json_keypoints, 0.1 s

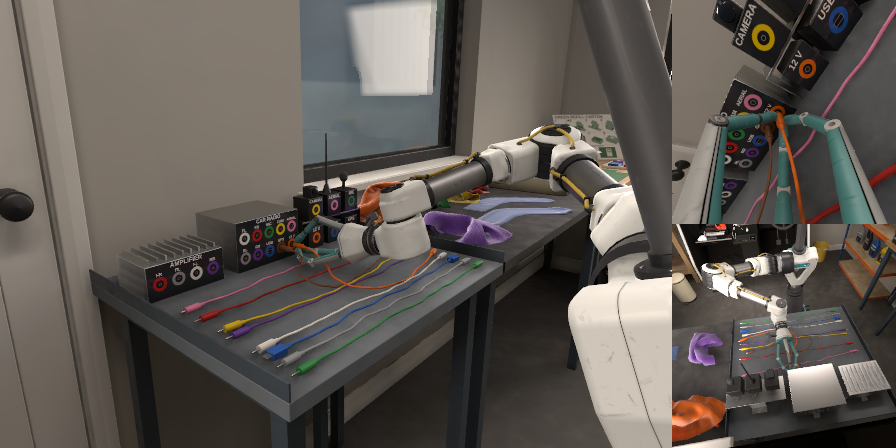R 823 -183 24, 96 5 -27, -27 -2 -96, 5, tips 0 -18 198, 3 2 199, -5 2 199. Base. Camera 88 522 357, 64 -72 -26, -75 -66 0
{"arm": {"points": [707.8, -189.3, 56.5, 826.6, -182.8, 36.1, 819.7, -183.3, 11.6], "thumb": [0.0, -18.0, 198.5], "index": [3.5, 2.2, 198.6], "middle": [-4.8, 2.3, 198.6]}, "base": [0.0, 0.0, 0.000]}

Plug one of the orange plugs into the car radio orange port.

{"arm": {"points": [711.6, -189.0, 56.5, 830.9, -182.5, 37.9, 822.9, -183.0, 9.7], "thumb": [0.0, -6.6, 194.9], "index": [-12.3, -6.8, 191.4], "middle": [10.5, -6.0, 191.4]}, "base": [0.0, -0.1, 0.000]}
